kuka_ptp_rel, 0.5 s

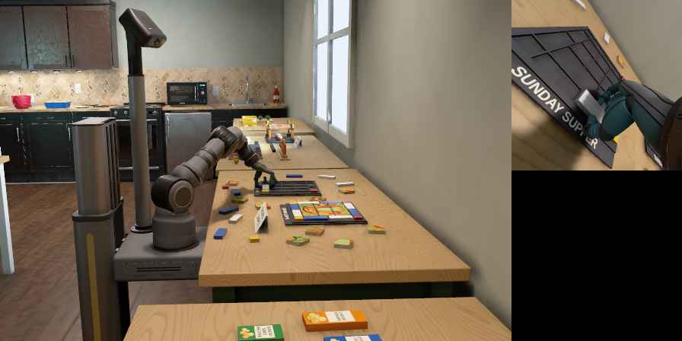R joints -43 55 47 62 -76 82 92, 367 469 12, 0 -9 -100, 100 -5 0, 12, tips 14 22 90, 14 56 92, 5 37 53. Torso joints 451. Base. Camera 252 -1536 476, 4 98 -19, 100 -4 -1

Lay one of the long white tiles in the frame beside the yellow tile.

PTP_REL {A1 0.04, A2 -0.17, A3 -0.01, A4 -0.02, A5 0.13, A6 0.06, A7 -0.15}
GRIP(14.1)
SET_thumb({thumb_x -1.0, thumb_y -4.9, thumb_z 1.6})
SET_index({index_x -0.7, index_y 5.5, index_z 1.5})
